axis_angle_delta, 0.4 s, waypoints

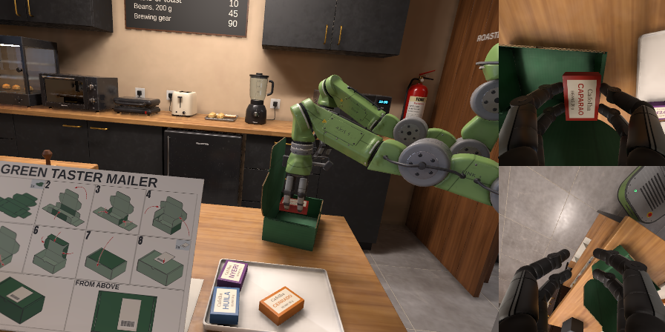R 575 -288 980, 10 7 -99, -73 69 -3, 34, tips 18 -25 146, 18 25 146, -18 25 147, -18 -25 146. L 576 44 904, 0 0 -100, -6 100 1, 49, tips 19 32 146, 18 -33 146, -18 -32 146, -18 33 146. Base. Camera 450 873 1243, 30 -91 -28, -94 -34 8

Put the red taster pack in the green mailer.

right position: 0.1 0.0 0.0; rotation: 0.68 0.71 0.18 0.1; index: 0.0 0.0 0.0; middle: 0.0 0.0 0.0; ring: 0.0 0.0 0.0
left position: 0.4 -10.3 -0.9; rotation: -0.21 -0.18 -0.96 1.4; gripper: 3.4; thumb: 0.0 -1.2 -0.3; index: 0.0 2.0 -0.5; middle: 0.0 1.9 -0.5; ring: 0.0 -1.9 -0.5
base: 0.0 0.0 0.0
